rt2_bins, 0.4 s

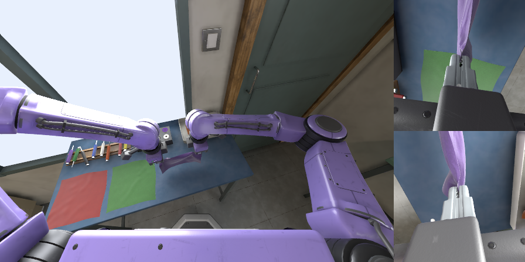R 419 -5 132, 7 2 -100, 96 26 8, 2. L 376 160 131, 7 2 -100, -96 -25 -7, 2. Base. Head 0 52. Camera 125 0 655, 62 0 -79, 0 -100 0

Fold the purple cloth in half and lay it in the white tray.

0 162 107 145 133 112 128 252 163 107 145 132 111 128 255 128 128 128 128 128
